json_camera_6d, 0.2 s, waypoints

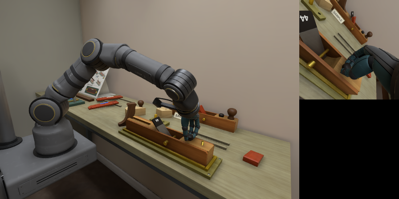R 132 123 524, -2 96 27, 65 -19 73, 15, tips 14 25 104, 15 53 105, 3 53 104. Base. Camera 335, 3 -96 -27
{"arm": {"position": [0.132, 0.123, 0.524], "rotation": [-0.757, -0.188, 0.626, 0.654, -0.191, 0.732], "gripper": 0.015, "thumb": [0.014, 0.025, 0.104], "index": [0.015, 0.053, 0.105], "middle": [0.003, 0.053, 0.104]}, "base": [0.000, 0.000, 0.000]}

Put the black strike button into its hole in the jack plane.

{"arm": {"position": [0.132, 0.124, 0.524], "rotation": [-0.756, -0.196, 0.624, 0.654, -0.181, 0.735], "gripper": 0.015, "thumb": [0.015, 0.024, 0.104], "index": [0.016, 0.055, 0.105], "middle": [0.003, 0.054, 0.104]}, "base": [0.000, 0.000, 0.001]}
